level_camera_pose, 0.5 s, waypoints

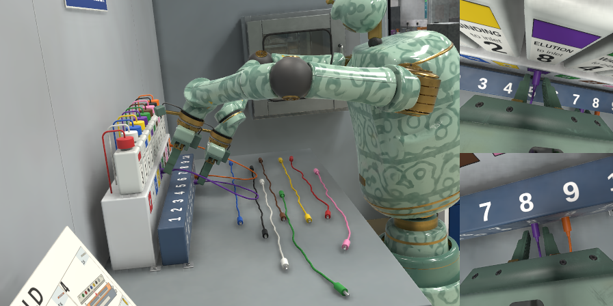R -129 457 1478, -50 87 -3, -5 0 100, 26. L -195 360 1297, -51 86 -1, -2 0 100, 25. Base. Camera 504, -2 25 97, 100 9 0
R468614620450587497495500600026 L451590574449586499498500600025 B500500500

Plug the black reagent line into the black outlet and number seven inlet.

R483590626451587508515500599026 L464580568450586489479500598026
